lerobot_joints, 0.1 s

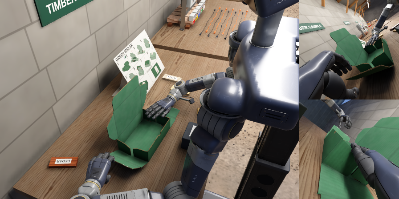R joints 81 39 -108 68 130 -62 -116, 406 -138 856, 18 60 -78, 20 75 62, 27, tips 50 106 74, 26 141 100, 4 154 102, -17 145 97, -40 121 88. L joints 63 31 -30 67 89 -110 -92, 425 296 981, 16 -58 -80, -21 77 -60, 43, tips 15 -18 124, 21 -76 125, 4 -76 125, -12 -77 122, -27 -79 110. Torso joints 685. Base. Camera 50 733 1767, 33 -70 -63, -91 -42 -1
{"right_j1.pos": 81.0, "right_j2.pos": 38.7, "right_j3.pos": -107.8, "right_j4.pos": 68.0, "right_j5.pos": 130.4, "right_j6.pos": -62.1, "right_j7.pos": -115.6, "right_grip.pos": 28, "right_thumb_x.pos": 49.9, "right_thumb_y.pos": 105.7, "right_thumb_z.pos": 73.9, "right_index_x.pos": 26.1, "right_index_y.pos": 141.3, "right_index_z.pos": 99.8, "right_middle_x.pos": 4.3, "right_middle_y.pos": 153.7, "right_middle_z.pos": 102.0, "right_ring_x.pos": -17.4, "right_ring_y.pos": 145.1, "right_ring_z.pos": 97.1, "right_little_x.pos": -39.7, "right_little_y.pos": 120.6, "right_little_z.pos": 88.2, "left_j1.pos": 62.6, "left_j2.pos": 30.8, "left_j3.pos": -29.7, "left_j4.pos": 66.6, "left_j5.pos": 89.1, "left_j6.pos": -110.2, "left_j7.pos": -92.1, "left_grip.pos": 45, "left_thumb_x.pos": 14.8, "left_thumb_y.pos": -17.6, "left_thumb_z.pos": 124.2, "left_index_x.pos": 20.8, "left_index_y.pos": -76.0, "left_index_z.pos": 125.2, "left_middle_x.pos": 4.1, "left_middle_y.pos": -76.0, "left_middle_z.pos": 125.2, "left_ring_x.pos": -12.3, "left_ring_y.pos": -76.6, "left_ring_z.pos": 121.9, "left_little_x.pos": -27.5, "left_little_y.pos": -78.6, "left_little_z.pos": 109.6, "t1.pos": 685.4, "forward.pos": 0.0, "left.pos": 0.0, "turn_left.pos": 0.0}

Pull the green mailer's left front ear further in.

{"right_j1.pos": 80.5, "right_j2.pos": 38.6, "right_j3.pos": -107.6, "right_j4.pos": 67.6, "right_j5.pos": 129.9, "right_j6.pos": -61.7, "right_j7.pos": -116.3, "right_grip.pos": 29, "right_thumb_x.pos": 48.3, "right_thumb_y.pos": 104.7, "right_thumb_z.pos": 76.3, "right_index_x.pos": 26.6, "right_index_y.pos": 143.5, "right_index_z.pos": 96.4, "right_middle_x.pos": 4.3, "right_middle_y.pos": 153.6, "right_middle_z.pos": 102.0, "right_ring_x.pos": -17.9, "right_ring_y.pos": 145.2, "right_ring_z.pos": 97.1, "right_little_x.pos": -38.6, "right_little_y.pos": 122.6, "right_little_z.pos": 84.2, "left_j1.pos": 62.5, "left_j2.pos": 30.9, "left_j3.pos": -29.8, "left_j4.pos": 66.5, "left_j5.pos": 89.2, "left_j6.pos": -110.2, "left_j7.pos": -92.0, "left_grip.pos": 45, "left_thumb_x.pos": 14.7, "left_thumb_y.pos": -17.7, "left_thumb_z.pos": 124.2, "left_index_x.pos": 20.8, "left_index_y.pos": -76.1, "left_index_z.pos": 125.2, "left_middle_x.pos": 4.2, "left_middle_y.pos": -76.0, "left_middle_z.pos": 125.1, "left_ring_x.pos": -12.3, "left_ring_y.pos": -76.7, "left_ring_z.pos": 121.9, "left_little_x.pos": -27.4, "left_little_y.pos": -78.8, "left_little_z.pos": 109.5, "t1.pos": 685.1, "forward.pos": 0.0, "left.pos": -0.1, "turn_left.pos": 0.0}
